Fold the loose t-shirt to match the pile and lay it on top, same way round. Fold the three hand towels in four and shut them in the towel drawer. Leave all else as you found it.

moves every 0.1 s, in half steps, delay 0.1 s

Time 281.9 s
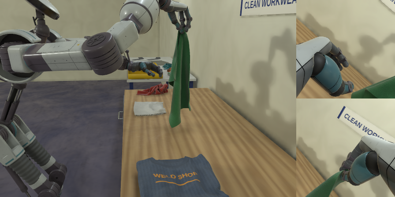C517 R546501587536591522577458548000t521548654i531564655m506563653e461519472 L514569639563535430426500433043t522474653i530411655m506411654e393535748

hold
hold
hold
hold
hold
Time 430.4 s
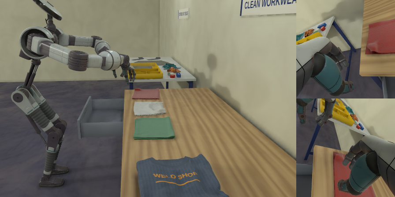C517 R466612782506599514539485591042t522527653i530590654m505589654e392552653 L436611828503600501416503445043t522473653i530410654m506411654e370543921

R577518567494480501500e561510603 L544520471500476498500e550514446
R576516565492480499500e554512605 L543520473500476498500
R570516562492480499500e548514606 L541518475500478498500
R563514554494482501500e540514603 L537518476500482500500
R560514552496484501500e534510602 L533516477502482500500
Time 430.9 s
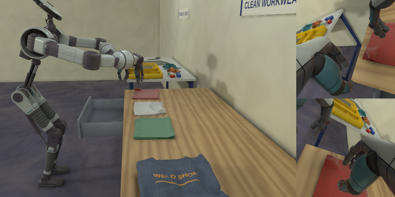C517 R485617798502600509521491597042t522527653i530590654m505589654e407555679 L447616821503600502429503429043t522473653i530410654m506411654e382547907

R555510547496486499500 L532512479502484500500
R549512543494486499500 L528512481500486498500
R544512537494488499500 L525510484500486498500
R539508533496490499500 L521510486500488498500
R533506528496492499500 L518510489500490500500
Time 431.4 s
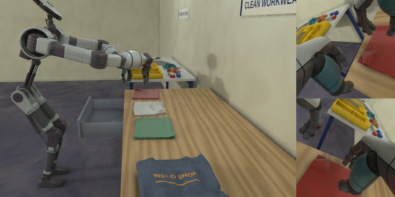C517 R498620809500600506508494599042t522527653i530590654m505589654e414557705 L455619816502600503440504420043t522473653i530410654m506411654e389551897

R526506523496492499500 L514508488500492500500
R518504515 L509504494
hold
hold
hold
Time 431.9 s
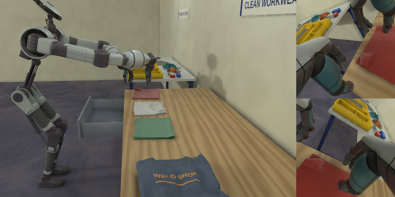C517 R503621813499600504504496600042t522527653i530590654m505589654e416557720 L457621815502600503443504418043t522473653i530410654m506411654e392553893

hold
L502500500 B502497500
B506491500
B512482500
B517475500
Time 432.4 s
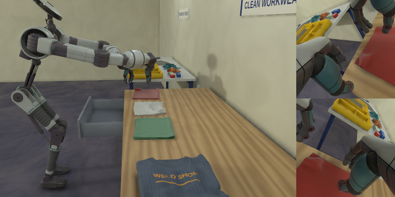C517 R504621811500600503504497600042t522527653i530590654m505589654e417557718 L459621813502600503443504418043t522473653i530410654m506411654e393553891

B520470500
B522468500
B521468500
B519472500
R497498504 B515478500
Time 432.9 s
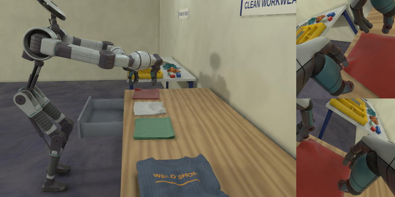C517 R516621795500600504504496600042t522527653i530590654m505589654e428557704 L471621797502600503443504418043t522473653i530410654m506411654e404553877

B510485500
hold
hold
hold
hold
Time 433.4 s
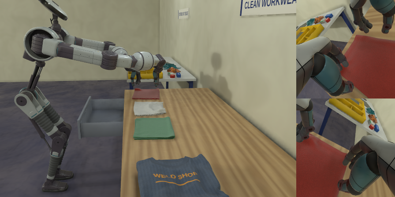C517 R520621791500600504504496600042t522527653i530590654m505589654e433557697 L475621793502600503443504418043t522473653i530410654m506411654e409553871

hold
hold
hold
hold
hold
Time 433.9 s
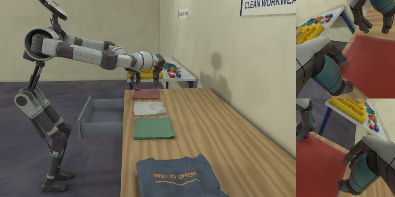C517 R520621791500600504504496600042t522527653i530590654m505589654e433557698 L475621793502600503443504418043t522473653i530410654m506411654e409553871

hold
hold
R500508500 L502508498
R500514500 L502514498
R498522500 L504522499
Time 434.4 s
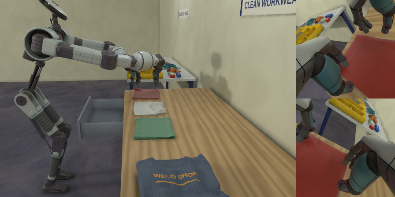C517 R520622791500600504504496600042t522527653i530590654m505589654e433557698 L475622793502600503443504418043t522473653i530410654m506411654e409553871

R500526500 L506528499
R500532498 L507532497
R500534498 L507534497
R498534500 L507532497
R498532502 L507532497e501510492
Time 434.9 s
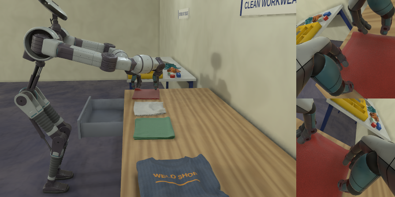C517 R520629791500600504504496600042t522527653i530590654m505589654e432561699 L476629792502600503443504418043t522473653i530410654m506411654e409557869

R498530500 L507532497e504508491
R498532498 L507532497
R498534498 L504532499
R500530500 L504530499
R500524500 L500524500
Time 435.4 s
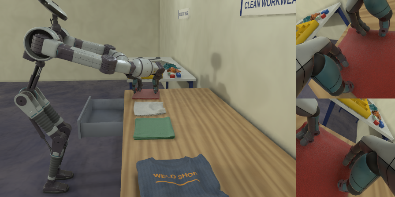C517 R519638791500600504504496600042t522527653i530590654m505589654e431566701 L478637791502600503443504418043t522473653i530410654m506411654e409561867

R500518500 L498520500
R500510500t500502500
Rt500506500i499497500m500499500 L500508500
Rt501509499i499495500m500498500 Li500501501
Ri500495499m500497500
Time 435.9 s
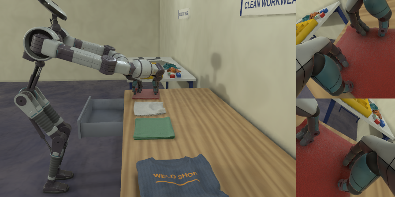C517 R519640790500600504504496600039t521529653i530589654m505589654e430567703 L478640791502600503443503418042t522472653i530410654m506411654e409563866

Rt500505499
Rt500501500i500499500 Lt500502500
Rt500503500i500498500m500498500 Lt500498500i500504499m500502500
Rt501512498i500492499m501495499 Lt500496500i500507499m500504500
Rt502521494i500486497m501492498 Lm500504500
Rt502520494i500486497m500492498 Lt500495500i500505500m500504500
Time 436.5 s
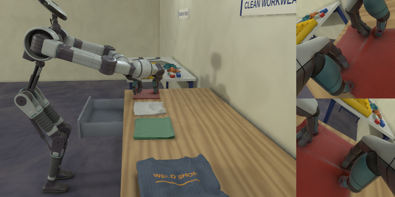C517 R519640790500600504504496600021t523540651i530581653m506583653e430567703 L478640791502600503443503418037t521471653i530415654m506413654e409563866

Rt501514496i499489497m500493499 Li500504500m500504500
Rt500510497 Lt500495500i500504500m500504500
Rt500511496i499490497m500495499 Lt500495500i500505500m500505500
Rt501512496i500489497m500495499 Lt500495500i500505500m500505500
Rt501512496 Lt500495500i500506500m500505500
